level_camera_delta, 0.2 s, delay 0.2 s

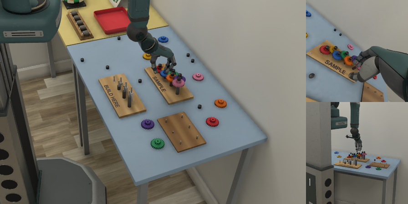R 88 974 1270, 0 100 0, 95 0 32, 30, tips 15 24 125, 24 69 125, 6 69 125. Base. Camera 1096, 4 67 74, 100 -6 0

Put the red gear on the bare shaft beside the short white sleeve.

R592503445500516499499t500500500i500500500 B500500500
